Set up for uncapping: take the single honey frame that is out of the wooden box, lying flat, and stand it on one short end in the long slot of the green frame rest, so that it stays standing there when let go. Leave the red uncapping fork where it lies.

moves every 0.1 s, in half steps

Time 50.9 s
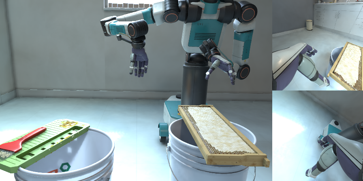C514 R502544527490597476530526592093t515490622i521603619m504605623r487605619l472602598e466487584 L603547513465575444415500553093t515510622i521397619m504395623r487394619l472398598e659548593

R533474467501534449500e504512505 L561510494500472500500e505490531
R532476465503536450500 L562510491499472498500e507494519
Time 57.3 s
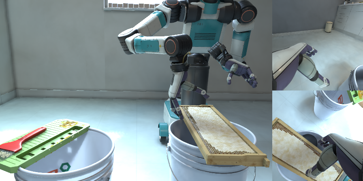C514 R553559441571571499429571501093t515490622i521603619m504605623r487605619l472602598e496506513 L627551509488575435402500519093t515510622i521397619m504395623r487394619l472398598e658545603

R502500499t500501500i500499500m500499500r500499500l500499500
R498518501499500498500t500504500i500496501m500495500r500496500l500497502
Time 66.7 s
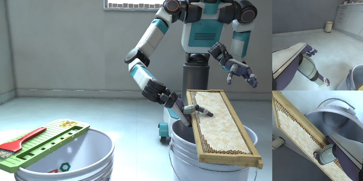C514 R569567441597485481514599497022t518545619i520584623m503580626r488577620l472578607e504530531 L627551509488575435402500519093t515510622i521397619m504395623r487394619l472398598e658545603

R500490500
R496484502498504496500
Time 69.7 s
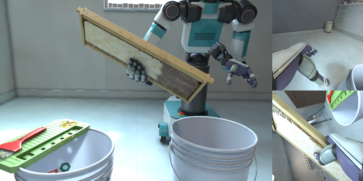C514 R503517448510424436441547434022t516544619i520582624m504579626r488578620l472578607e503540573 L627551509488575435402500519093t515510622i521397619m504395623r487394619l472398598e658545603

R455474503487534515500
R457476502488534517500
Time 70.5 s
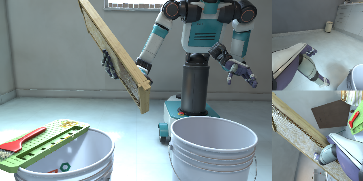C514 R483513450500418442409524467022t515543619i520581624m504579626r488578620l472578607e510544563 L627551509488575435402500519093t515510622i521397619m504395623r487394619l472398598e658545603

R453486504497534517500
R454488506499534516500t503526484i501491500r500494499
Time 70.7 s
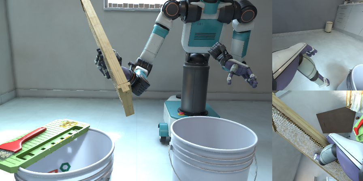C514 R477513451497418443403516482022t515543619i520581624m504579626r488577620l472578607e511544559 L627551509488575435402500519093t515510622i521397619m504395623r487394619l472398598e658545603

R454488506499536516500
R452490507499536516500
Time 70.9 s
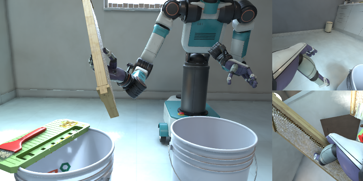C514 R472513451494418443401510496022t515543619i521581624m504578626r487577619l472578607e511543556 L627551509488575435402500519093t515510622i521397619m504395623r487394619l472398598e658545603

R454492506500536515500t506529480i500492500m501473492r501494499
R456492505502534514500
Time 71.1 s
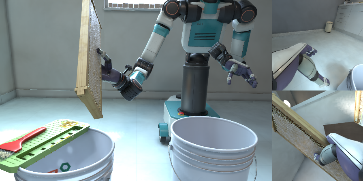C514 R466514452491418443401505509022t515543619i521581624m504578626r487577619l472578607e512543552 L627551509488575435402500519093t515510622i521397619m504395623r487394619l472398598e658545603

R460494503504532514500
R462496504503530512500
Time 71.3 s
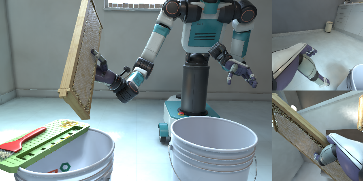C514 R462515453488419443402500522022t516543619i520581624m503578626r487576619l472578607e512542548 L627551509488575435402500519093t515510622i521397619m504395623r487394619l472398598e658545603

R465498505502526510500
R470496503502522510500 L501498502
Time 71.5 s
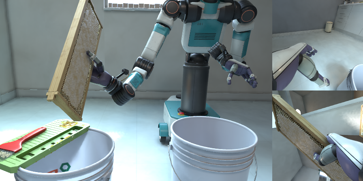C514 R458516453485420443405496531022t516543619i520581624m503577625r488575619l472578607e512541544 L627551509488575435402500519093t515510622i521397619m504395623r487394619l472398598e658545603

R474494501502520508500
R483492501500514504500 L500498500
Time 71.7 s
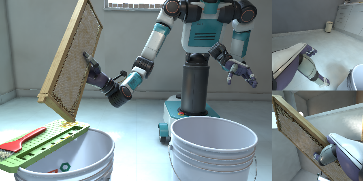C514 R455517453482420443408493538022t516542619i520581624m503577625r488575619l472578607e512539541 L627551509488575435402500519093t515510622i521397619m504395623r487394619l472398598e658545603

R490490502499508503500
R496488500 L501498502
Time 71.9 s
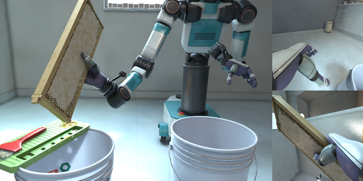C514 R454517454481420443409493541022t516542619i520581624m503577625r488575619l472578607e512539540 L627551509488575435402500519093t515510622i521397619m504395623r487394619l472398598e658545603

hold
R500486500499500503500
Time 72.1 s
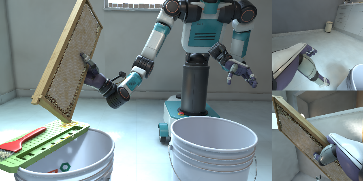C514 R453517454480420443409493542022t516542619i520581624m502577625r488574619l472578607e512539540 L627551509488575435402500519093t515510622i521397619m504395623r487394619l472398598e658545603

hold
R502486499497500503500
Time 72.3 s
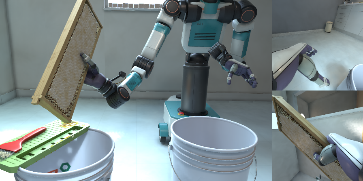C514 R453517454480420443409492542022t516542619i520581624m502577625r488574619l472578607e511539540 L627551509488575435402500519093t515510622i521397619m504395623r487394619l472398598e658545603

hold
R502486499497500503500
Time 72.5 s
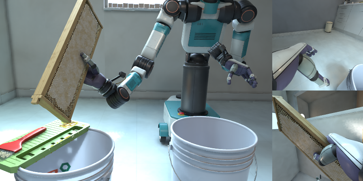C514 R453517454481420443409492542022t517542619i520581624m502577625r488574619l472578607e511539540 L627551509488575435402500519093t515510622i521397619m504395623r487394619l472398598e658545603

hold
hold
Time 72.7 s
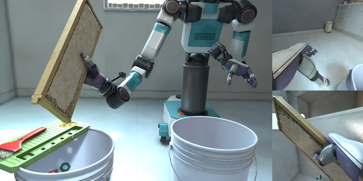C514 R453517453481420443410492542022t517542619i520581624m502577625r488574619l472578607e511539539 L627551509488575435402500519093t515510622i521397619m504395623r487394619l472398598e658545603

R504486500500502504500
R510486502502504508500 L501498502
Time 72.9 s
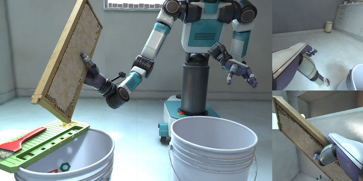C514 R453517454481420443410492542022t516542619i520581624m502577625r488574619l472578607e511539540 L627551509488575436402500519093t515510622i521397619m504395623r487394619l472398598e658545603

R519486502501508513500r500498500
R524490500501510513500
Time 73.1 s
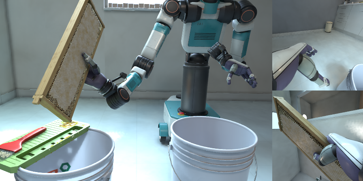C514 R455517454482420442411487545022t517542619i520582623m502577625r488574619l472578607e512539540 L627551509488575435402500519093t515510622i521397619m504395623r487394619l472398598e658545603

R524496500504510514500
R520504500504510514500
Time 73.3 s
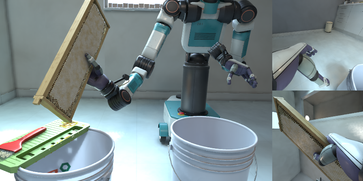C514 R458518454483421441414483548022t517542619i520581624m502576625r487574619l472578607e513539539 L627551509488575435402500519093t515510622i521397619m504395623r487394619l472398598e658545603

R513512499504508509500r500500501
R507518497
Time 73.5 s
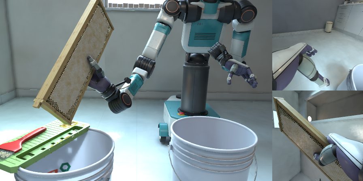C514 R459521454484422440416479550022t517542619i520581624m502576625r487574619l472578607e513539537 L627551509488575435402500519093t515510622i521397619m504395623r487394619l472398598e658545603

R500522496501502502500r500501500
R495522494503500501500
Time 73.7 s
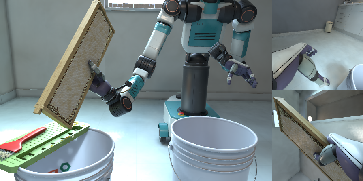C514 R460524454483422440416479550022t517542619i520581624m502576625r487575620l472578607e514538535 L627551509488575435402500519093t515510622i521397619m504395623r487394619l472398598e658545603

R493514490504500500500
R492504484508500498500
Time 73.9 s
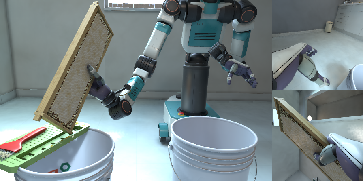C514 R459528453483424438416478550022t517542619i520581624m502576625r487575619l472578607e514537533 L627551509488575435402500519093t515510622i521397619m504395623r487394619l472398598e658545603

R489492472513500494500r500498500
R483482464518500492500
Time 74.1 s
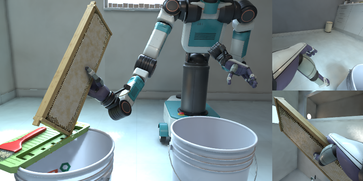C514 R458529451482426435416478549022t517542619i520581624m502576625r487575619l472578607e514537532 L627551509488575435402500519093t515510622i521397619m504395623r487394619l472398598e658545603

R479476455524500491500
R476476449528500489500t504530481r500501500e487500510
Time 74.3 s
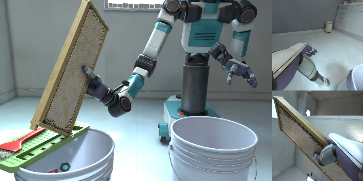C514 R456527446479432430415478548022t517542619i520581624m503577625r487574619l472578607e514537533 L627551509488575435402500519093t515510622i521397619m504395623r487394619l472398598e658545603

R475480446529500487500e487498506 L500498500
R470482445529500487500e492494497
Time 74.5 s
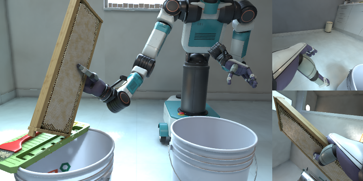C514 R453526440476441423414476545022t517542619i520581624m503577625r487575619l472578607e512536533 L627551509488575435402500519093t515510622i521397619m504395623r487394619l472398598e658545603

R470486445529500487500r500499500e497490488 L500498500
R470490445529500487500e498488481
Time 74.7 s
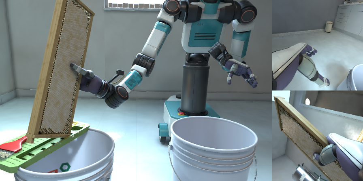C514 R449524432473453416412476542022t518542619i520582624m503577626r487575619l472578607e512535532 L627551509488575435402500519093t515510622i521397619m504395623r487394619l472398598e658545603

R477496451525500488500e501488479
R481498460522500490500e501488479
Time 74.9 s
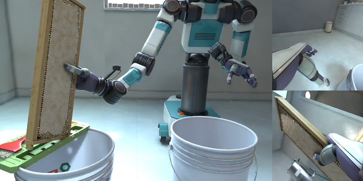C514 R447524427471461413411476540022t518542619i520582624m503576626r487574619l472578607e512534529 L627551509488575435402500519093t515510622i521397619m504395623r487394619l472398598e658545603

R487500473515500493500r500501500e504492485
R494500483509502496500e504494489
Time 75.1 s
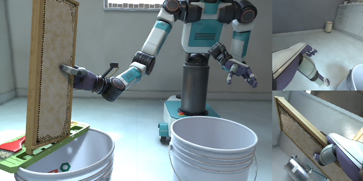C514 R444524422470469410410476538022t518542619i520582624m503576625r487575619l472578607e512532527 L627551509488575435402500519093t515510622i521397619m504395623r487394619l472398598e658545603

R498500492e503496497
R500500500501500497500r500499500e503500501
